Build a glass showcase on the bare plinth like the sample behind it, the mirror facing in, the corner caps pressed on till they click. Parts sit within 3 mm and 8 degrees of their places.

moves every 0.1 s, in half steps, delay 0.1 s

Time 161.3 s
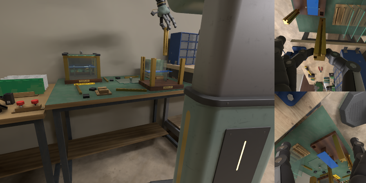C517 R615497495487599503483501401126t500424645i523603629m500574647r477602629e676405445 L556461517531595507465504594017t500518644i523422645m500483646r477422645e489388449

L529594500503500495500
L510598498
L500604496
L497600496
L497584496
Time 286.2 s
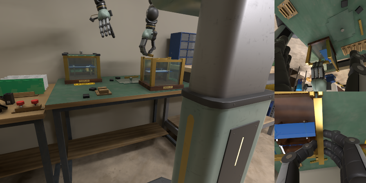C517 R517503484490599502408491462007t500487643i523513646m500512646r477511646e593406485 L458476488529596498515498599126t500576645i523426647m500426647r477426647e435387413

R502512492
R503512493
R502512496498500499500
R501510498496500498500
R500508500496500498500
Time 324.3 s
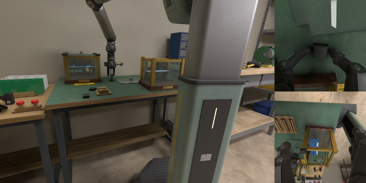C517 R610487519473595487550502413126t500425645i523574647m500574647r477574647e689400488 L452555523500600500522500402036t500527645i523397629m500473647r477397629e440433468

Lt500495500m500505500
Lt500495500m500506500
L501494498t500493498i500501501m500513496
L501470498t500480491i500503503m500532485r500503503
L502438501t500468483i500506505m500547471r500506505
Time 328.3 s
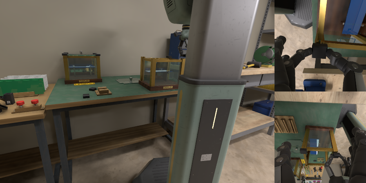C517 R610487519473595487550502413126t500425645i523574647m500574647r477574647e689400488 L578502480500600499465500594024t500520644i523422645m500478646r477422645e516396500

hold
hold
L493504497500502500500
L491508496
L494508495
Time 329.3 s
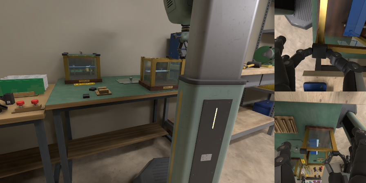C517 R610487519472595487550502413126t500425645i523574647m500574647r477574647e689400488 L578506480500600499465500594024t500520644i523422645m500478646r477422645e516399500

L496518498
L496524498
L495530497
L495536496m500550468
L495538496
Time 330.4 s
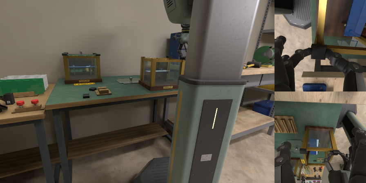C517 R610487518472595487550502413126t500425645i523574647m500574647r477574647e689400488 L578508480500600501465499594025t500519642i523422645m500476646r477422645e517400501

L495508496m500501500e496504503
L495506496t500501500m500501500e496504503
L497502496t500502501m500501500e496504503
L497500496498500499500t500504501m500499500e497502501
L497496496t500506501m500498500
L498474499502500501500t500506501
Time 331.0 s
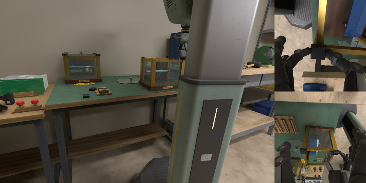C517 R610487519472595487550502413126t500425645i523574647m500574647r477574647e689400488 L578508480500600499465501594030t500520641i523422645m500473646r477422645e516400500

L500450500504500500500i500498499r500498499
L498442499t500505502i500487493m500499500r500487493
L499446497t500505502i500486492r500486492
L499468497t500505502i500486492m500499500r500486492
Li500487491r500487491
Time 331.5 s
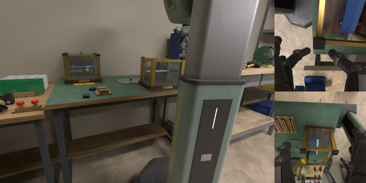C517 R610487519472595487550502413126t500425645i523574647m500574647r477574647e689400488 L578496480500600501465499594039t500528643i523413640m500471646r477413640e514392498

Li500489492r500489492
Lt500502501i500493494r500493494
hold
Li500498498r500498498
B500500503
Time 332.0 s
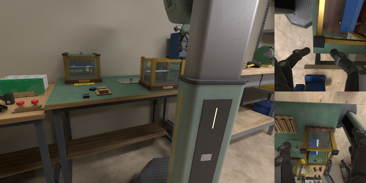C517 R610487519472595487550502413126t500425645i523574647m500574647r477574647e689400488 L578495480500600501465499594043t500531645i523399630m500470646r477399630e514391498

B500500513
B501500527
B501499540
B501499551
B501500561
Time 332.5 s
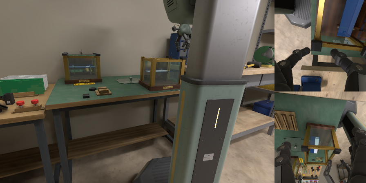C517 R602487522473595485556502417126t500425645i523574647m500574647r477574647e683400497 L573495481500600501459499591044t500532645i523398629m500470646r477398629e507391494

B502500568
B501499571
B501499573
B501500570
B502500566
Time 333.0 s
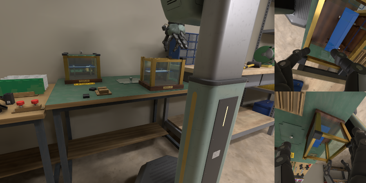C517 R571487527478595478575502434126t500425645i523574647m500574647r477574647e657400524 L553495480500600501437499577044t500532645i523398629m500470646r477398629e487391476

B501500558
B501499550
B501499538
B501500525
hold
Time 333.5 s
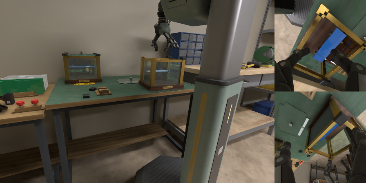C517 R546487525484595474587502452126t500425645i523574647m500574647r477574647e631400540 L539495476500600501422499563044t500532645i523398629m500470646r477398629e475391458

hold
hold
hold
hold
hold
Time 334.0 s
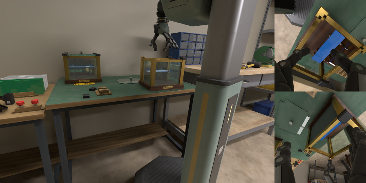C517 R545487525484595474588502453126t500425645i523574647m500574647r477574647e628400541 L538495475499600501421499561044t500532645i523398629m500470646r477398629e474391457

L471506482500504500500t500501500m500499500
L444514464500508500500
L423520452500512500500
L410524446500514500500
L407526445500514500500e421508438
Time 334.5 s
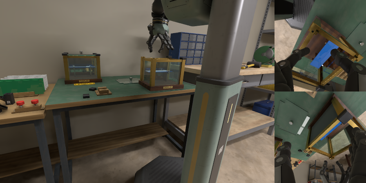C517 R545487525484595474588502453126t500425645i523574647m500574647r477574647e628400541 L527498470499600501424499565045t500532645i523398629m500470646r477398629e464392451

L409524445500514500500
L408524447500514500500
L409524445500514500500
L407524445499514502500
L408524447499514502500e442514404
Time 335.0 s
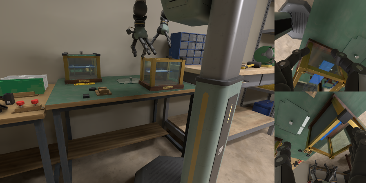C517 R545487525484595474588502453126t500425645i523574647m500574647r477574647e629400541 L502505455500600501434500575045t500533645i523398629m500470646r477398629e442397430

L408524447500514500500e446520390
L409524445500514500500e444542371
L409526445500514500500e458552369
L407526445499514502500e468552363
L404526446501514503500e485544369
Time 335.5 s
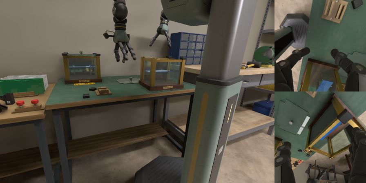C517 R545487525484595474588502453126t500425645i523574647m500574647r477574647e629400541 L476512441501600500445500583045t500533645i523398629m500470646r477398629e428405398

L406526446499514502500e497532381
L409528448499516502500e507538393
L411532449500516500500e513540398
L413540450500514500500e516534415
L420550453499512502500e513532444
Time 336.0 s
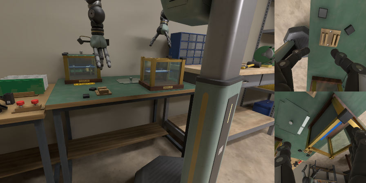C517 R544487525484595474588502453126t500425645i523574647m500574647r477574647e628400541 L451520427501600500457500590045t500533645i523398629m500470646r477398629e428417364

L438572462499510502500
L462584478501506503500
L483580490e498534514
L497566496e496532522
L503538499e497518516
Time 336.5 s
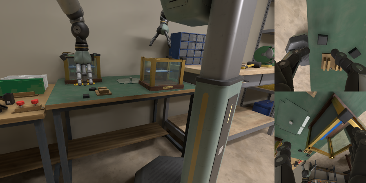C517 R544487525484595474588502453126t500425645i523574647m500574647r477574647e628400541 L436540419500600500463500593045t500533645i523398629m500470646r477398629e430425357

L503512499e498506508
Le500502500
hold
hold
hold
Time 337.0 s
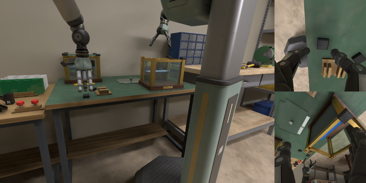C517 R544487525484595474588502453126t500425645i523574647m500574647r477574647e628400541 L436545419500600500463500593045t500533645i523398629m500470646r477398629e430428359

hold
L504498502
hold
hold
L503498499
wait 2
L499518506
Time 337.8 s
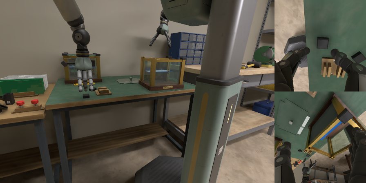C517 R544487525484595474588502453126t500425645i523574647m500574647r477574647e628400541 L436545419500600500463500593045t500533645i523398629m500470646r477398629e430428359

L497536512500502500500
L498538508
L499532502
L501526498
L502522496
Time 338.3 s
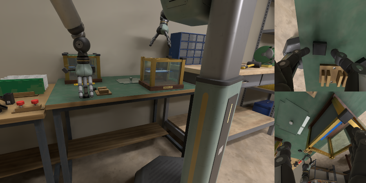C517 R544487525484595474588502453126t500425645i523574647m500574647r477574647e628400541 L436554421500600500464500593045t500533645i523398629m500470646r477398629e429431364

L504512497
L501504498
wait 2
L501500498t500497500m500503500
L501498498t500495500m500504500
hold
